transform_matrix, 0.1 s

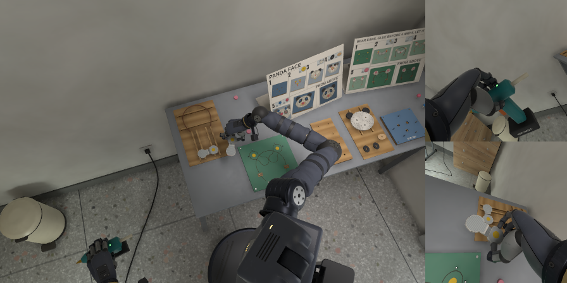R 332 -495 100, -3 14 -99, 96 27 1, 24, tips 16 20 107, 17 73 107, 6 45 62, -10 42 56, -22 42 51. L 578 135 312, 41 -38 -83, -62 55 -56, 35, tips 16 -25 124, 21 -74 125, 4 -75 125, -13 -75 121, -27 -70 109. Base. Camera 197 81 1440, 15 -37 -92, -94 -35 -1
right matrix: -0.267 0.963 -0.033 0.332 0.953 0.269 0.141 -0.495 0.145 0.007 -0.989 0.100; gripper: 0.024; thumb: 0.016 0.020 0.107; index: 0.017 0.073 0.107; middle: 0.006 0.045 0.062; ring: -0.010 0.042 0.056; little: -0.022 0.042 0.051
left matrix: -0.669 -0.616 0.415 0.578 -0.743 0.553 -0.377 0.135 0.003 -0.561 -0.828 0.312; gripper: 0.035; thumb: 0.016 -0.025 0.124; index: 0.021 -0.074 0.125; middle: 0.004 -0.075 0.125; ring: -0.013 -0.075 0.121; little: -0.027 -0.070 0.109
base: 0.000 0.000 0.000

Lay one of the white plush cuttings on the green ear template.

right matrix: -0.490 0.869 -0.070 0.302 0.859 0.495 0.129 -0.493 0.147 0.003 -0.989 0.098; gripper: 0.008; thumb: 0.017 0.027 0.105; index: 0.018 0.066 0.105; ring: -0.010 0.041 0.057
left matrix: -0.669 -0.615 0.417 0.578 -0.743 0.553 -0.377 0.135 0.001 -0.562 -0.827 0.313; gripper: 0.021; thumb: 0.018 -0.066 0.105; index: 0.020 -0.049 0.118; middle: 0.005 -0.064 0.122; ring: -0.012 -0.070 0.120; little: -0.027 -0.069 0.109
